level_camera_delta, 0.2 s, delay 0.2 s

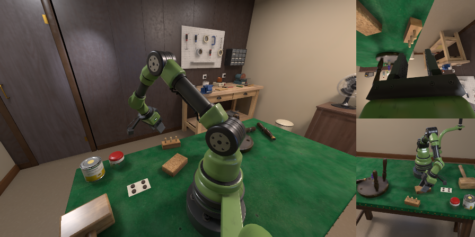R -99 297 562, 35 85 39, -75 1 66, 42. Camera 441, 0 41 91, 100 0 0

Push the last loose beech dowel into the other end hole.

R500498500500500500500
